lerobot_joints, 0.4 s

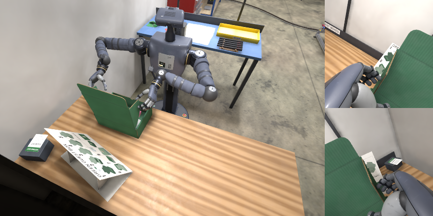R joints 64 83 -58 128 44 -45 124, 554 -284 253, 56 66 -50, 77 -64 1, 55, tips 15 12 124, 21 82 125, 4 82 126, -12 82 122, -27 84 109. L joints 85 29 -81 124 24 -89 152, 557 -11 254, 56 -66 -50, -77 -64 0, 55, tips 15 -11 125, 21 -81 125, 4 -82 125, -12 -82 121, -27 -85 109. Torso joints 616. Base. Camera 1107 331 962, -61 -21 -76, -36 93 2
{"right_j1.pos": 63.6, "right_j2.pos": 83.4, "right_j3.pos": -57.8, "right_j4.pos": 128.0, "right_j5.pos": 43.5, "right_j6.pos": -45.2, "right_j7.pos": 123.7, "right_grip.pos": 57, "right_thumb_x.pos": 14.9, "right_thumb_y.pos": 11.7, "right_thumb_z.pos": 124.4, "right_index_x.pos": 20.9, "right_index_y.pos": 81.5, "right_index_z.pos": 125.0, "right_middle_x.pos": 3.5, "right_middle_y.pos": 81.6, "right_middle_z.pos": 125.7, "right_ring_x.pos": -12.1, "right_ring_y.pos": 82.3, "right_ring_z.pos": 121.7, "right_little_x.pos": -27.3, "right_little_y.pos": 84.5, "right_little_z.pos": 108.9, "left_j1.pos": 85.5, "left_j2.pos": 28.5, "left_j3.pos": -81.1, "left_j4.pos": 123.6, "left_j5.pos": 24.1, "left_j6.pos": -89.3, "left_j7.pos": 151.8, "left_grip.pos": 57, "left_thumb_x.pos": 14.7, "left_thumb_y.pos": -11.4, "left_thumb_z.pos": 124.7, "left_index_x.pos": 21.0, "left_index_y.pos": -80.9, "left_index_z.pos": 124.9, "left_middle_x.pos": 3.9, "left_middle_y.pos": -81.6, "left_middle_z.pos": 125.3, "left_ring_x.pos": -12.0, "left_ring_y.pos": -82.3, "left_ring_z.pos": 121.2, "left_little_x.pos": -27.2, "left_little_y.pos": -84.7, "left_little_z.pos": 109.1, "t1.pos": 616.2, "forward.pos": 0.0, "left.pos": 0.0, "turn_left.pos": 0.0}

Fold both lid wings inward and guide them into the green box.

{"right_j1.pos": 63.5, "right_j2.pos": 85.6, "right_j3.pos": -58.0, "right_j4.pos": 124.9, "right_j5.pos": 47.5, "right_j6.pos": -40.9, "right_j7.pos": 119.4, "right_grip.pos": 56, "right_thumb_x.pos": 14.6, "right_thumb_y.pos": 11.8, "right_thumb_z.pos": 124.1, "right_index_x.pos": 20.9, "right_index_y.pos": 81.5, "right_index_z.pos": 126.0, "right_middle_x.pos": 3.8, "right_middle_y.pos": 81.8, "right_middle_z.pos": 125.4, "right_ring_x.pos": -12.2, "right_ring_y.pos": 82.8, "right_ring_z.pos": 121.6, "right_little_x.pos": -27.2, "right_little_y.pos": 84.3, "right_little_z.pos": 109.0, "left_j1.pos": 85.5, "left_j2.pos": 33.0, "left_j3.pos": -80.7, "left_j4.pos": 124.9, "left_j5.pos": 24.9, "left_j6.pos": -86.4, "left_j7.pos": 150.6, "left_grip.pos": 57, "left_thumb_x.pos": 14.8, "left_thumb_y.pos": -11.6, "left_thumb_z.pos": 124.7, "left_index_x.pos": 21.0, "left_index_y.pos": -81.8, "left_index_z.pos": 125.1, "left_middle_x.pos": 4.4, "left_middle_y.pos": -81.8, "left_middle_z.pos": 125.2, "left_ring_x.pos": -12.0, "left_ring_y.pos": -82.3, "left_ring_z.pos": 121.2, "left_little_x.pos": -27.3, "left_little_y.pos": -85.1, "left_little_z.pos": 109.0, "t1.pos": 615.2, "forward.pos": 0.0, "left.pos": 0.0, "turn_left.pos": 0.0}
